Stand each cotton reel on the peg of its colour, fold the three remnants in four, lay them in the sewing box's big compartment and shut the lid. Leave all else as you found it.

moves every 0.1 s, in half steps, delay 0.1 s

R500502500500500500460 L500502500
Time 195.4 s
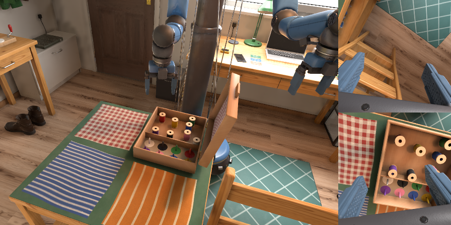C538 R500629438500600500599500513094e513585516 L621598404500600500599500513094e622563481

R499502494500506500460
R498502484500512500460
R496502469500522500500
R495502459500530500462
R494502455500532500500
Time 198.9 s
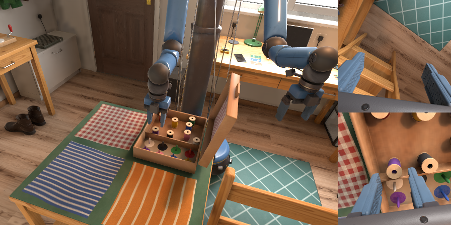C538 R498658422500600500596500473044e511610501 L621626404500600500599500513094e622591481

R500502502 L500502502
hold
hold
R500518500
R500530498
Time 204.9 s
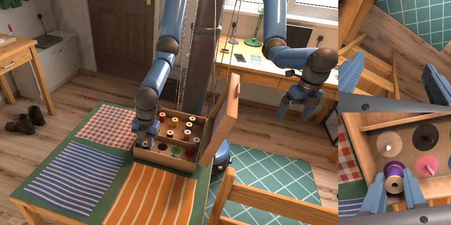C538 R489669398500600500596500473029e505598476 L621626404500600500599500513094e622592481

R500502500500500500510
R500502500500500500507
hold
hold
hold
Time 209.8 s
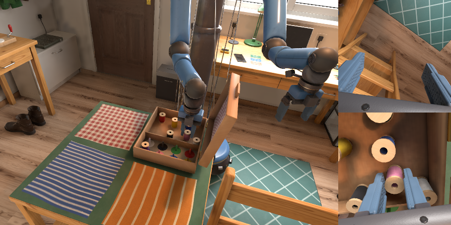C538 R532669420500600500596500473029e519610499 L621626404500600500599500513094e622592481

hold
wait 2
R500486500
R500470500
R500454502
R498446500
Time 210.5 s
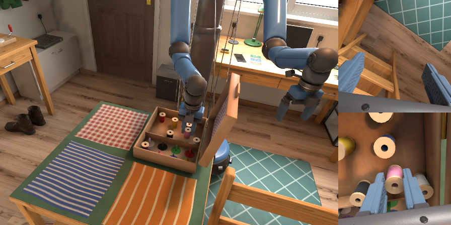C538 R532664420500600500596500473029e519610499 L621626404500600500599500513094e622592481

R491452491
R480464483
R465482471
R455496460
R451504457
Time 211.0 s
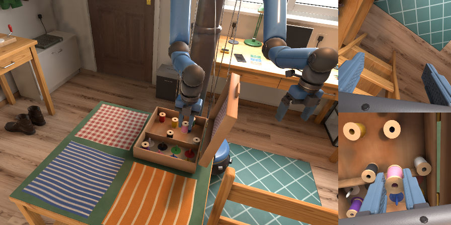C538 R526654415500600500596500473029e519609494 L621626404500600500599500513094e622592481

R451502459
R453500460
R453500460
R453502458
R453504458
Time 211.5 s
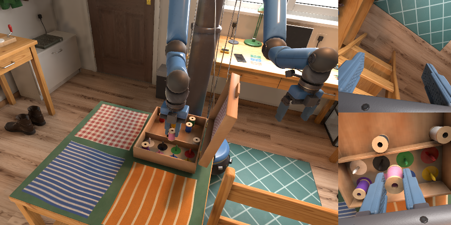C538 R513654403500600500596500473029e515604484 L621626404500600500599500513094e622592481

R453506460
R458508466
R474518479
R491526493
R498518500
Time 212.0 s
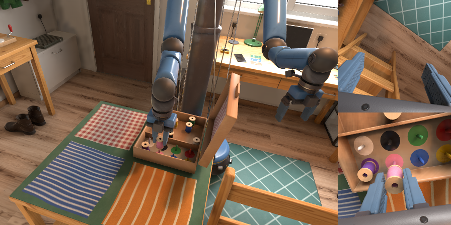C538 R503656395500600500596500473029e510598474 L621626404500600500599500513094e622592481

hold
hold
R500504500
R500510500
R500512498
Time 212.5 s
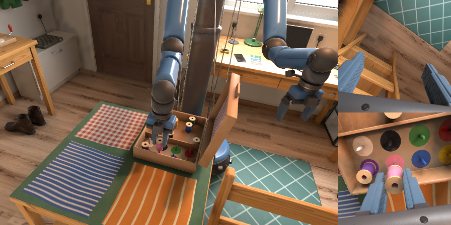C538 R502658395500600500596500473029e510598474 L621626404500600500599500513094e622592481

R500512498
R502512500
R502514502
R500514500
R500512500
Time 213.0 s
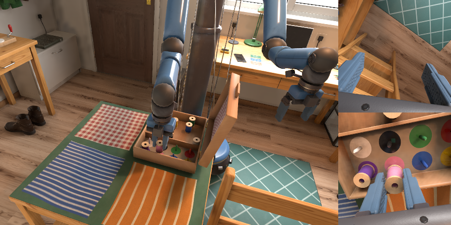C538 R503662395500600500596500473029e510598474 L621626404500600500599500513094e622592481

R500512500
R500514500
R500514500
R500512500
R500512500
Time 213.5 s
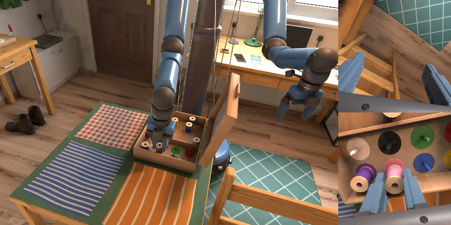C538 R503665395500600500596500473029e510597474 L621626404500600500599500513094e622592481

R500512500
R500514500
R500514500
R500512500
R500512500
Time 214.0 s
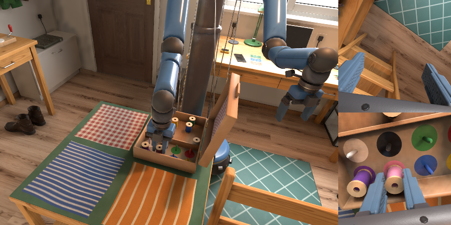C538 R503668395500600500596500473029e510597473 L621626404500600500599500513094e622592481

hold
hold
R500502500500502500510
R500502500500502500507
hold
hold
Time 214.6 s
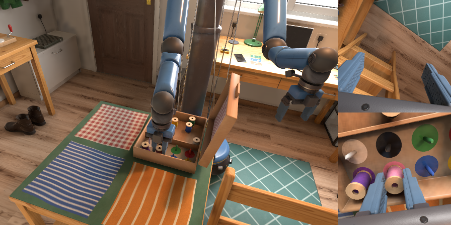C538 R503669395500600500596500472029e510597473 L621626404500600500599500513094e622592481

hold
hold
hold
hold
R500486500
R500470500
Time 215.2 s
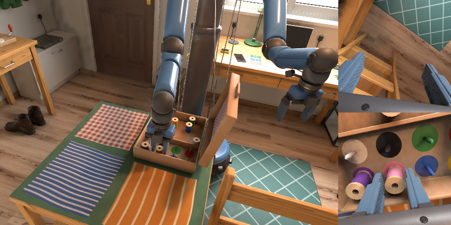C538 R503669395500600500596500472036e510597473 L621626404500600500599500513094e622592481

R503458504
R509454511
R523470525
R535492541
R540502549
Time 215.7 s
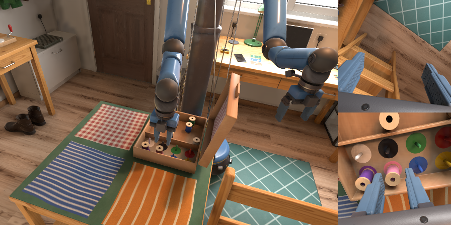C538 R506658399500600500596500472036e511600478 L621626404500600500599500513094e622592481

R542502552502498500500
R542504552
R542504550500500500500
R542504550
R542502550
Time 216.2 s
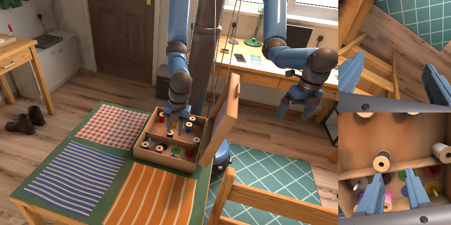C538 R517658412500600500596500473036e516607491 L621626404500600500599500513094e622592481

R542502552
R542504550
R542504550
R540502549
R535502541
